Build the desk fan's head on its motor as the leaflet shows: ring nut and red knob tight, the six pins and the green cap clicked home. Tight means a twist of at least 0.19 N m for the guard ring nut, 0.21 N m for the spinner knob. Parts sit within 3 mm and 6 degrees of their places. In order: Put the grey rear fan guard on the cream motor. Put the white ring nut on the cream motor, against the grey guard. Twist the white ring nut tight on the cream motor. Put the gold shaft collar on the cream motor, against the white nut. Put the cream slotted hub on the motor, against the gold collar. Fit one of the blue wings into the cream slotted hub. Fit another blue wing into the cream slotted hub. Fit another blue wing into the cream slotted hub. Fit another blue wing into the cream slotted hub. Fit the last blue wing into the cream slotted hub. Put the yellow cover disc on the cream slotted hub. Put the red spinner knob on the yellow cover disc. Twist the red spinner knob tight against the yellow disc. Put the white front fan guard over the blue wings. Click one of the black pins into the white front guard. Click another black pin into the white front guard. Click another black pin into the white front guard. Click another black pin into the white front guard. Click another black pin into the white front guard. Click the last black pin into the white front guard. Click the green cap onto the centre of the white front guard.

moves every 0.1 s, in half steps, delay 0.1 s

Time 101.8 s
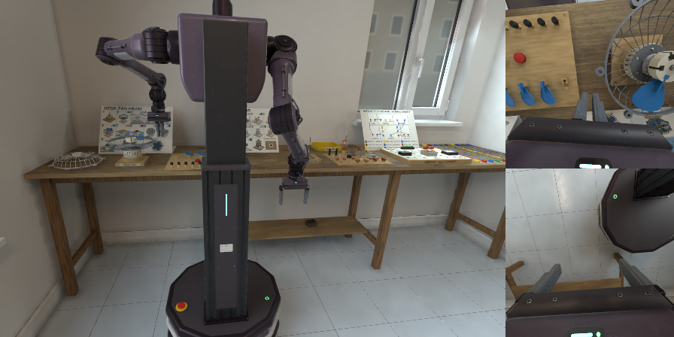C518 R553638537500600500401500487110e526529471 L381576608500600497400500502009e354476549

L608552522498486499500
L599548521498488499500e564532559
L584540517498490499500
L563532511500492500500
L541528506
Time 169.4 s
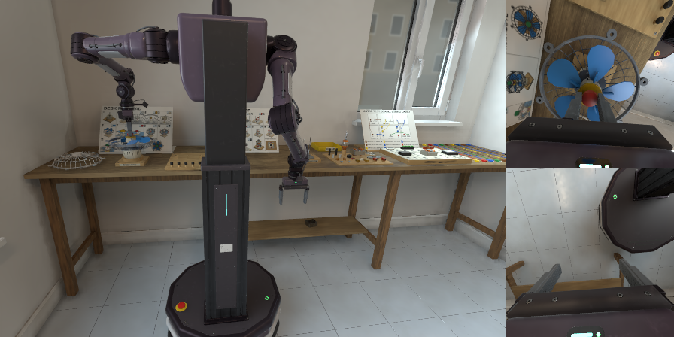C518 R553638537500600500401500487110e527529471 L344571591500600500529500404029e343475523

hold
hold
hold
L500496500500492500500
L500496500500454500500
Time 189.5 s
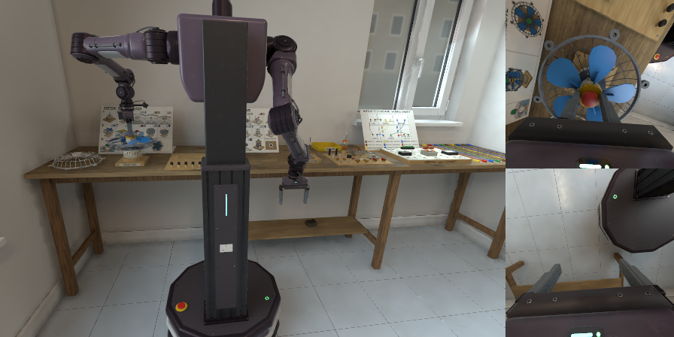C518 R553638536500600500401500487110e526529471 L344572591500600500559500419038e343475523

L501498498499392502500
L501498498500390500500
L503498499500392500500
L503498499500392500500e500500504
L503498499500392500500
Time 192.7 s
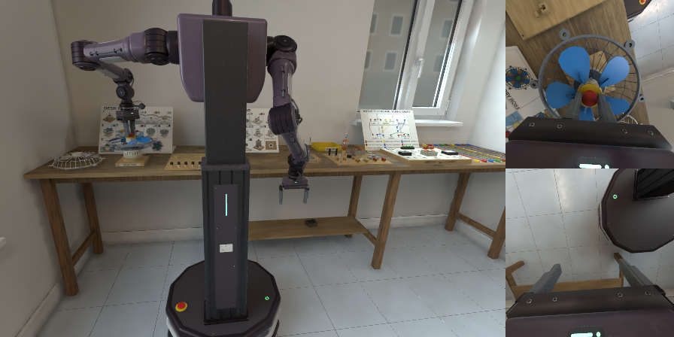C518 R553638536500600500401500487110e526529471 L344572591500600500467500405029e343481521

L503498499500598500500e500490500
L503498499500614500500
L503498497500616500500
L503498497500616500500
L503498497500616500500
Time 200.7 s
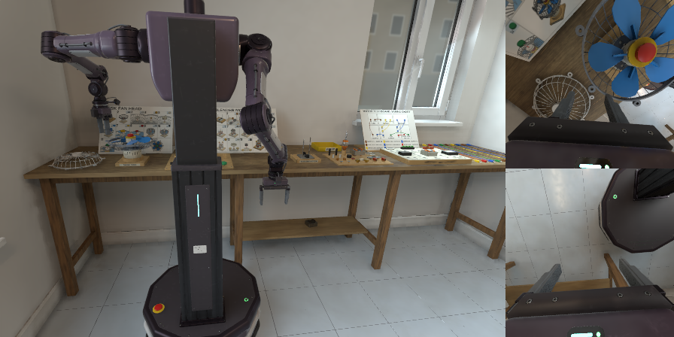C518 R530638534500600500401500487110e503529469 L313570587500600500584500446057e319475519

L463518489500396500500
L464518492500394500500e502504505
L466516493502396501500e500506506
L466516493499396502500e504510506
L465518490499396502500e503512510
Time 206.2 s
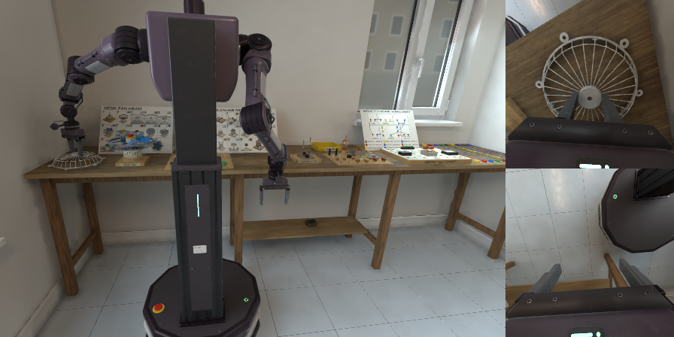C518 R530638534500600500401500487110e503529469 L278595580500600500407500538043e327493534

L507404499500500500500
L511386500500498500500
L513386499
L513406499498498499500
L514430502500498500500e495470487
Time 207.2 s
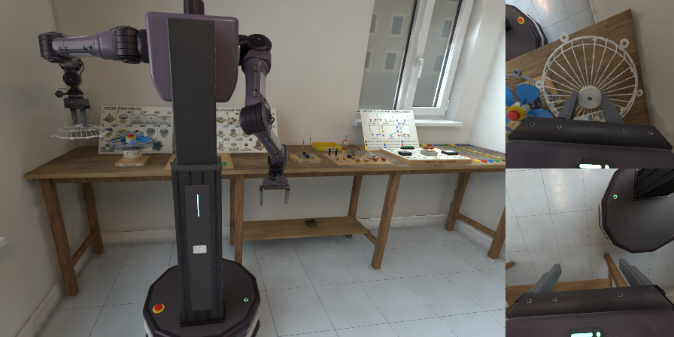C518 R530638534500600500401500487110e503529469 L291558583499600500404499528043e318476516

L625482517498472499500e499488502
L627488517498472499500e502492512
L626496519501472498500e502492520
Re502500501 L623498520501474498500e506486533
Re500502500 L616502517501476498500e510476543
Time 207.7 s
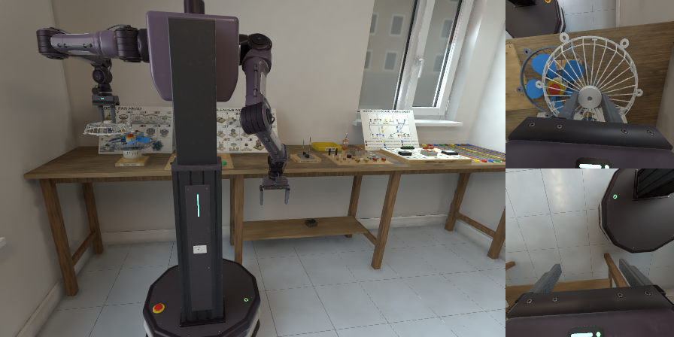C518 R530638534500600500401500487110e503529469 L324554588499600500400499502043e318473516

L590512513501480498500e510482539
L557524508500486500500e509494532
L529534503
L509536499
L501526498
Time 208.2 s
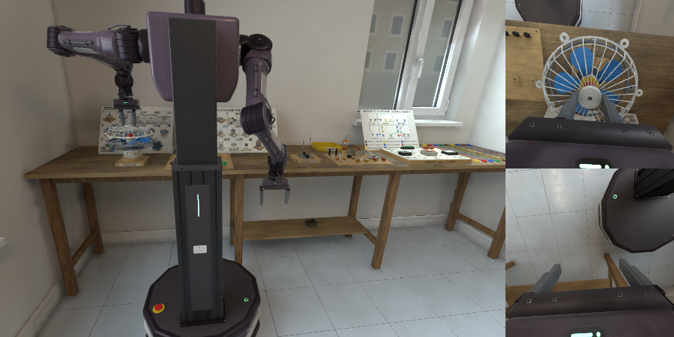C518 R530638534500600500401500487110e503529468 L344561591500600500401500486043e321470525

L501512498
L503502499500500500500
hold
hold
hold
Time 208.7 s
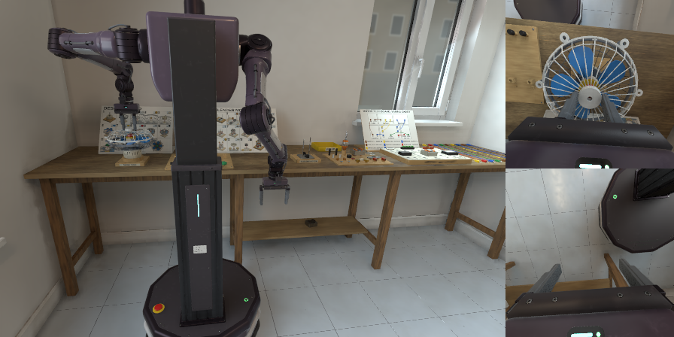C518 R530638534500600500401500487110e503529468 L344564591500600500401500486043e321471526

L503500499
L503504499
L503506499
L503504499
L503502499
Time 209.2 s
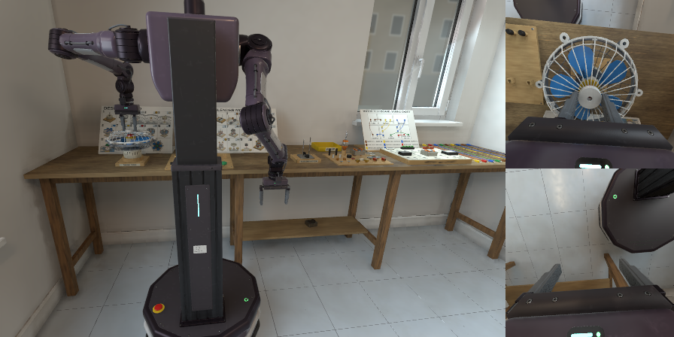C518 R530638534500600500401500487110e503529468 L344565591500600500401500486043e321471526

L503502499
L503502499
L501502498
L501502498
hold
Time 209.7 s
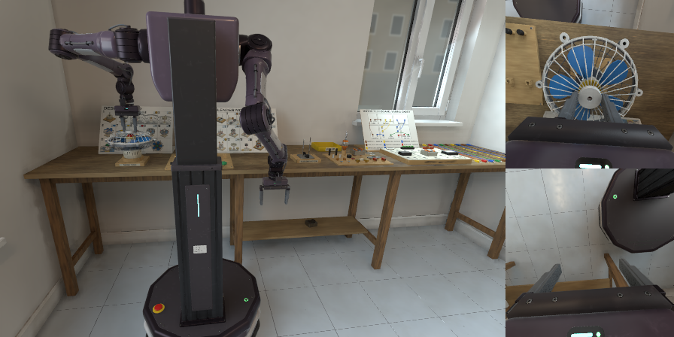C518 R530638534500600500401500487110e503529468 L344567591500600500401500486043e321472527

L503498497
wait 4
L501498498
L501500498
hold
hold
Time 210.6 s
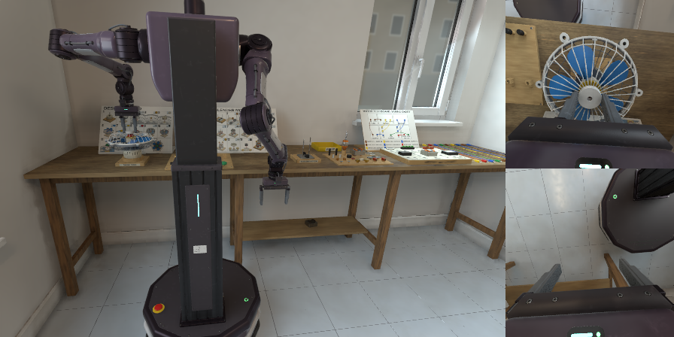C518 R530638534500600500401500487110e503529469 L344567591501600500401501486043e321472526

L501500498500500500515
L501500498500500500513
hold
hold
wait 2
L505490498
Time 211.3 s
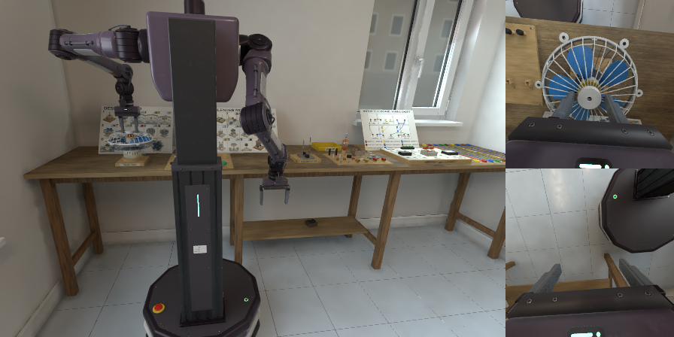C518 R530638534500600500401500487110e503529469 L344567591501600500401501486056e321472526

L508476497500502500500
L520472493500514500500
L541480484500532500500
L565490473499550502500
L590500466502568501500e507494516
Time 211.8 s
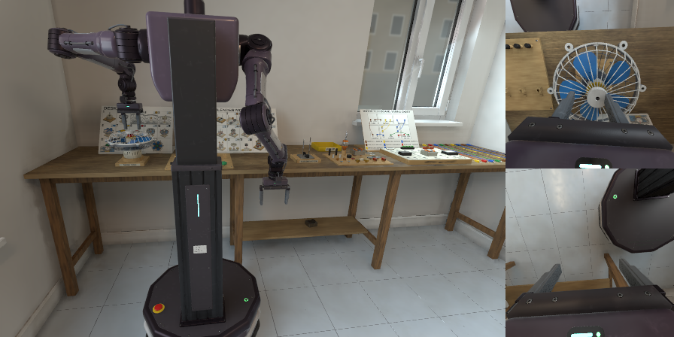C518 R530638534500600500401500487110e503529469 L350563589500600500400500503056e321471526

L598510462500576500467e507494525
L591514464500570500500e512498533
L576518468500558500500
L557524476500544500500
L553538476500540500500
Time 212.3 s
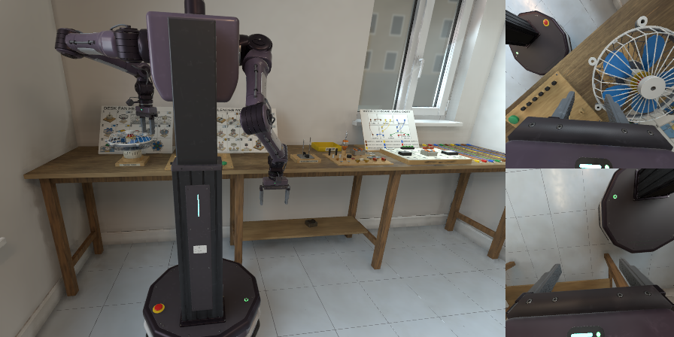C518 R530638534500600500401500487110e503529469 L373567580500600500421500561050e323470532

L563556474500548500500
L575570470500558500500
L582578469500564500500
L578574469501560498500e550538564
L565562473501550498500e545530553
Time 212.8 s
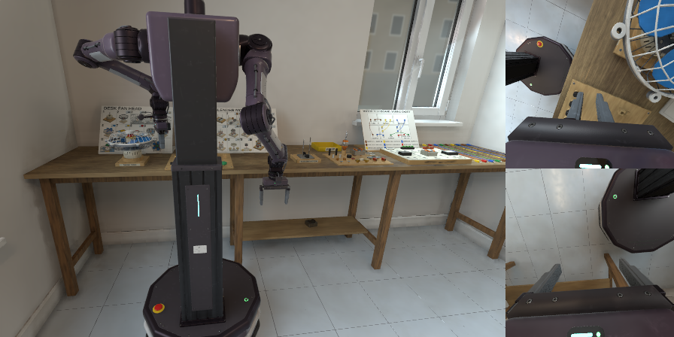C518 R530638534500600500401500487110e503529469 L394586572500600500466500594023e334480550

L550548479500538500500
L532538485500524500500
L516526492501512498500
L506516496
L501508498500502500500
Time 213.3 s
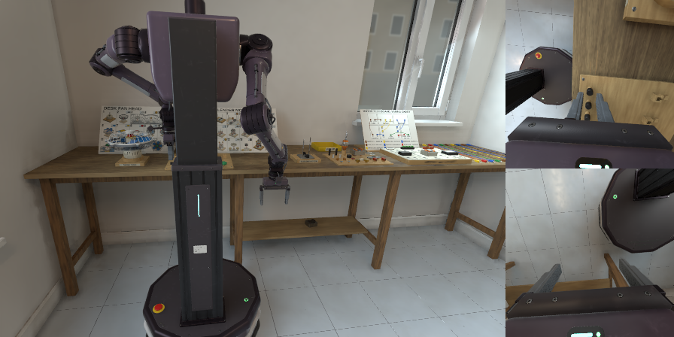C518 R530638534500600500401500487110e503529469 L402596568500600500486500599023e341485557

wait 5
L499500497
hold
hold
hold
L500506500
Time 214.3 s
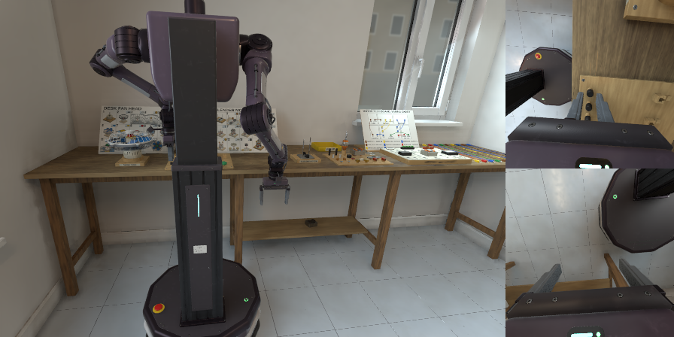C518 R530638534500600500401500487110e503529469 L402597568500600500487500599023e341486557

L500514500
L499520497
L499518497
L501512498
L501506498
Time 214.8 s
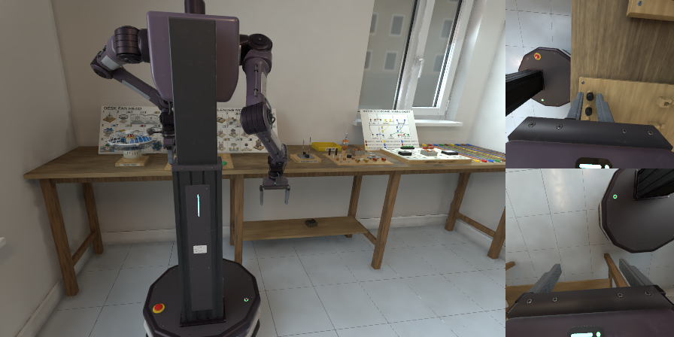C518 R530638534500600500401500487110e503529469 L401600568500600499487501599023e342488557

hold
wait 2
L501500498500500500477
hold
hold
L500498500
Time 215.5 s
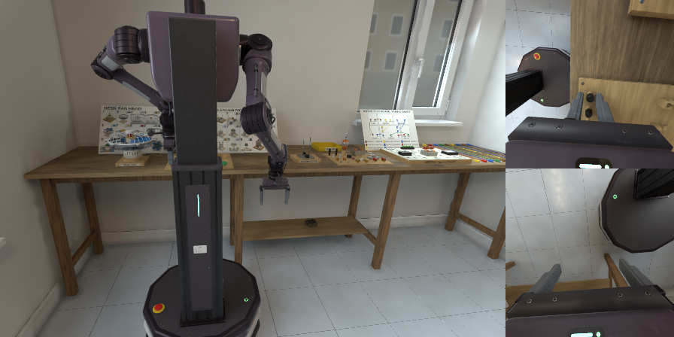C518 R530638534500600500401500487110e503529469 L401601568500600499487501599015e342488557

hold
hold
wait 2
L501490498
L501480498
L501474498
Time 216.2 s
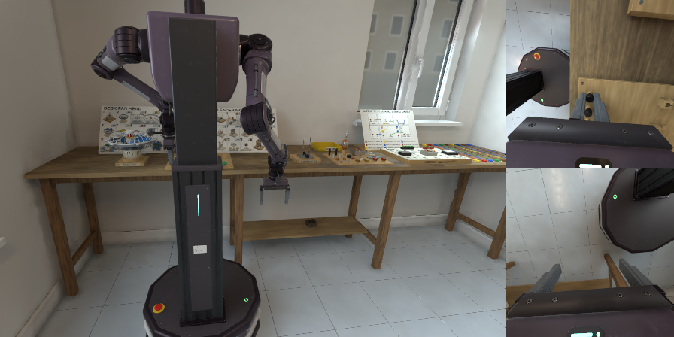C518 R530638534500600500401500487110e503529469 L401600569500600499487501599014e341487557

L501470498
L498460499
L494450500e487466495
L477446504
L456448508
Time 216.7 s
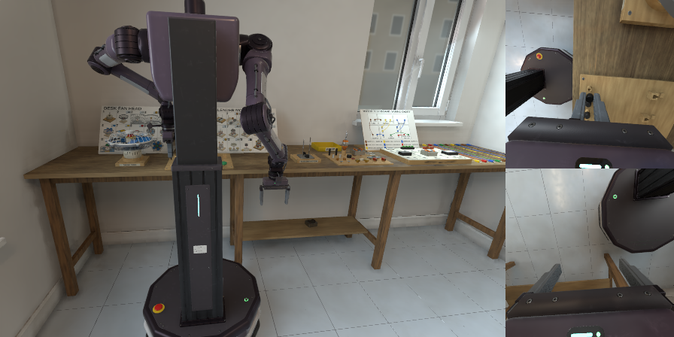C518 R530638534500600500401500487110e503529469 L401591569500600500487500599014e339482556

L433440511
L416428515
L409422517
L411424516
L422432516
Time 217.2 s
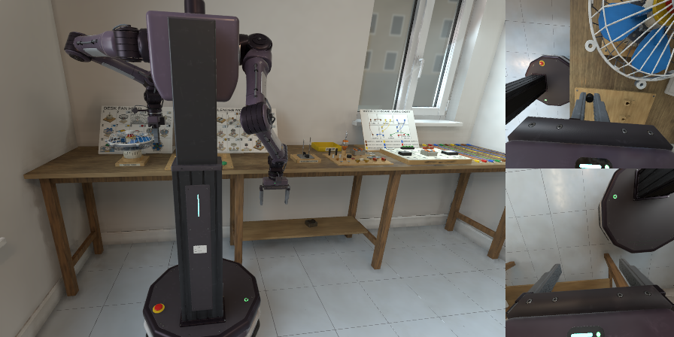C518 R530638534500600500401500487110e503529469 L382573573500600500487500599014e326471538

L434444514
L441464512
L442484511
L422496516502500501500
L399500519e493502460
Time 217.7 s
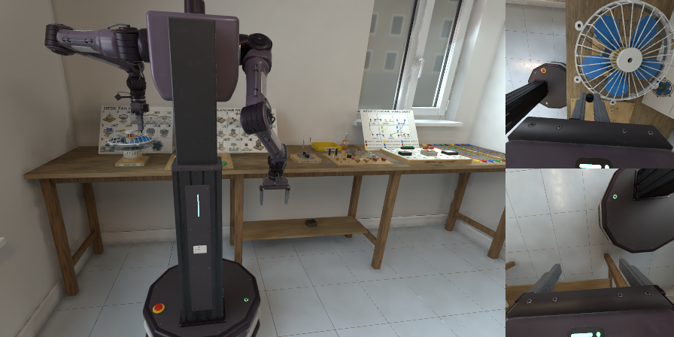C518 R530638534500600500401500487110e503529469 L363561577500600499487501599014e320468523

L386500520e493500465
L384500524e496504479
L384500524e500500494
L390500522
L408498518
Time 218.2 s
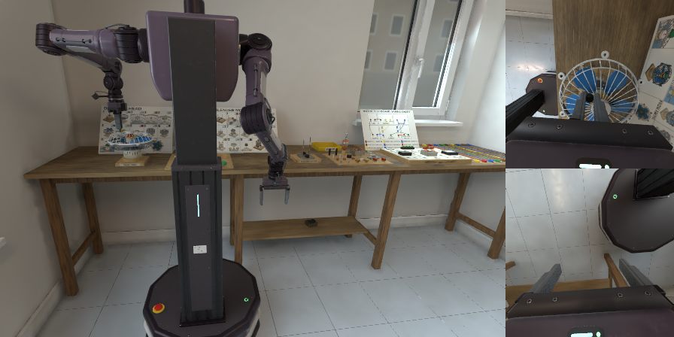C518 R530638534500600500401500487110e503529469 L332561583501600500487500599014e318469515

L430502512
L456516508
L477532504
L491538501
L500534500
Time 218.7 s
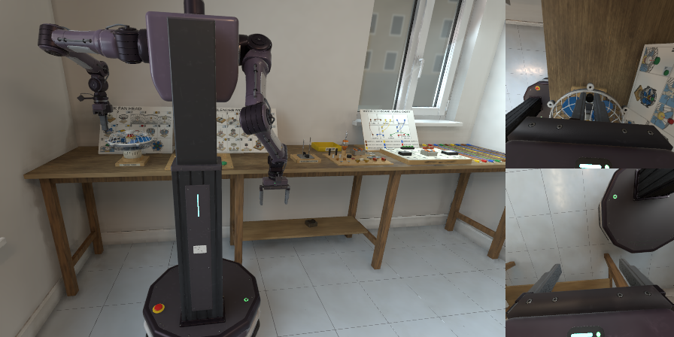C518 R530638534500600500401500487110e503529469 L315565587500600500487500599014e319469518

L503522499
L503512499
hold
L503500497
hold
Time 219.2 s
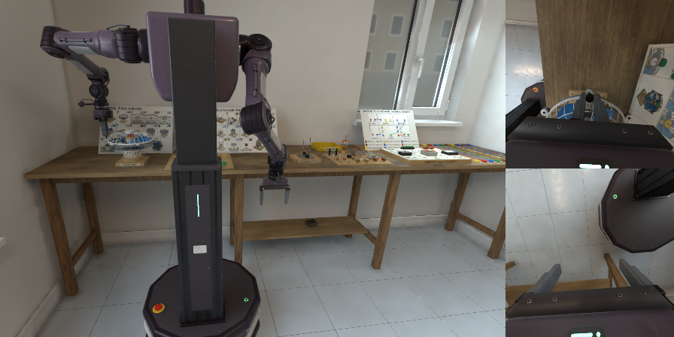C518 R530638534500600500401500487110e503529469 L314571587500600500487500599014e319471520

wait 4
L503496499
hold
hold
hold
L503500497
L503506497
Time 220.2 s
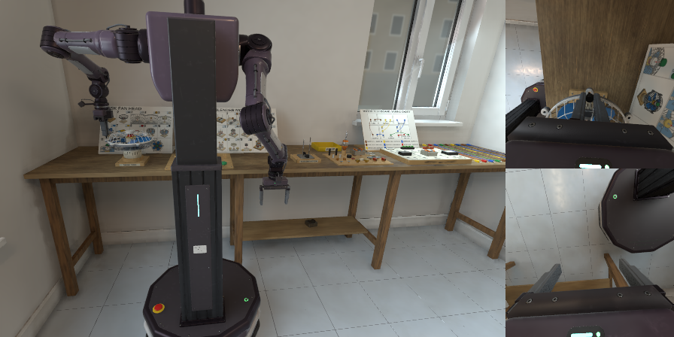C518 R530638534500600500401500487110e503529469 L315571587500600500487500599014e319471520

L503508499
L503506499
L503504499
L503502499
L501504498
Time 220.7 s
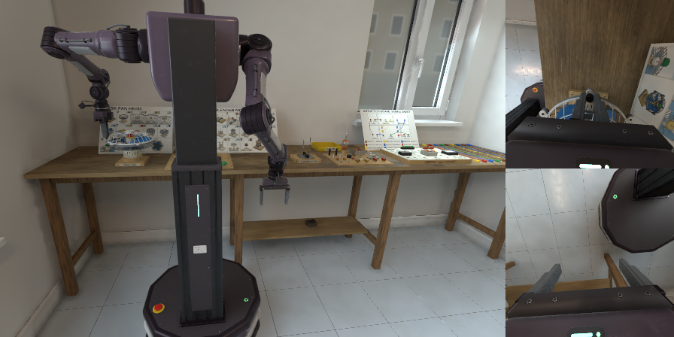C518 R530638534500600500401500487110e503529469 L315573587500600500487500599014e319471520

L501508498
L501512498
L501512498
L501510498
L501510498
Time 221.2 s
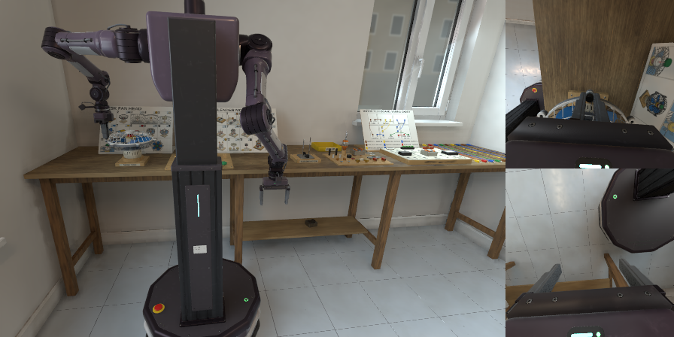C518 R530638534500600500401500487110e503529469 L315575587500600500487500599014e319472521

hold
hold
L501502498
L501498498
hold
L501496498
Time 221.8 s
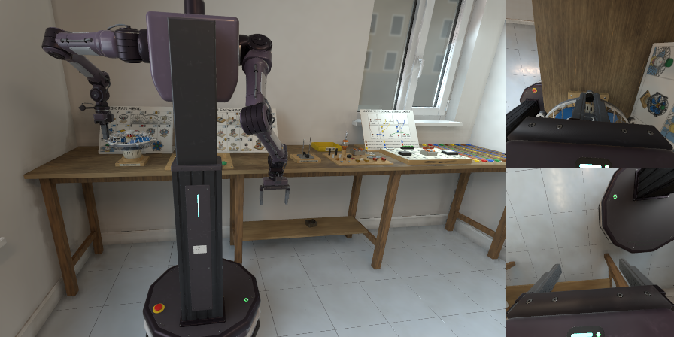C518 R530638534500600500401500487110e503529469 L315576587500600500487500599014e319472521

hold
hold
hold
L503498499500500500515
L503498499500500500508
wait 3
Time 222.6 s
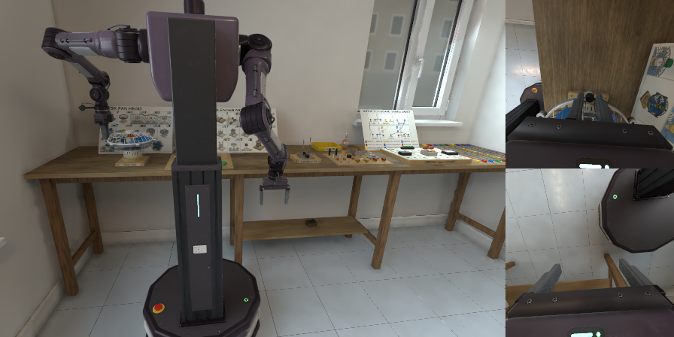C518 R530638534500600500401500487110e503529469 L315575587500600500487500599028e319472521

hold
L503490497
L503476497
L507462499500500500504
L512452496
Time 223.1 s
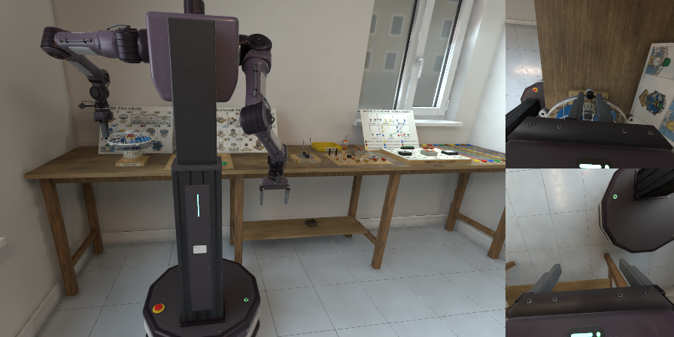C518 R530638534500600500401500487110e503529469 L315572587500600500487500599022e319471520

L529456492
L549470490
L573480487500500500497e499494491
L598480482e500492496
L614484480e502492505
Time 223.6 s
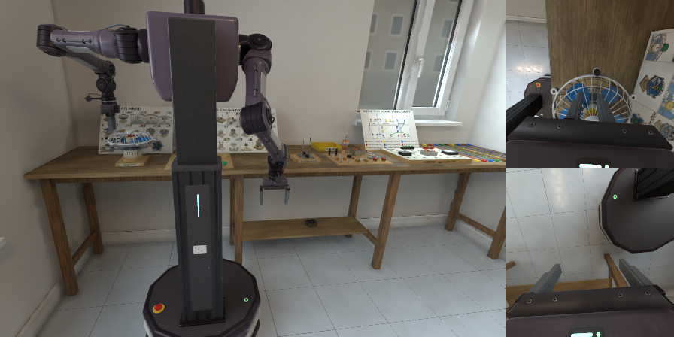C518 R530638534500600500401500487110e503529469 L328564584500600500487500599026e318470516

L619494478
L622502477
L622510477
L614514480
L600514483
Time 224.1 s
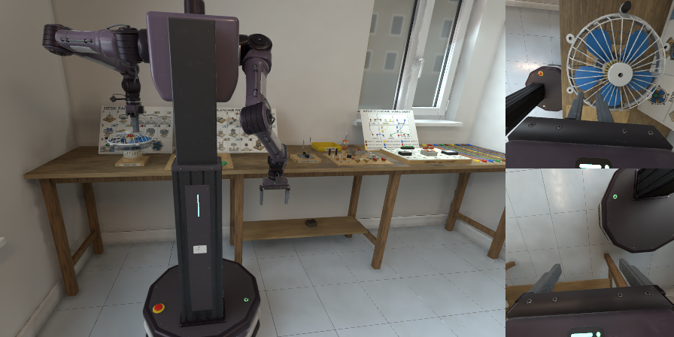C518 R530638534500600500401500487110e503529469 L360564579500600500487500599023e320469522

L585522483e521498559
L573532485
L573546487
L585560483500500500500
L596568483
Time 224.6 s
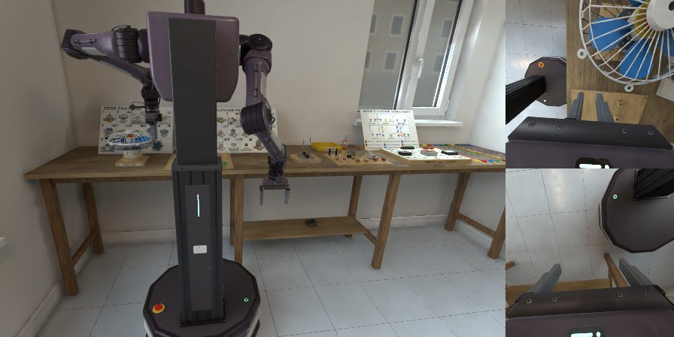C518 R530638534500600500401500487110e503529469 L383574575500600500487500599023e326470538

L597570484
L591564483e565546572
L579554482e563542558
L559544488e551536540
L538536492
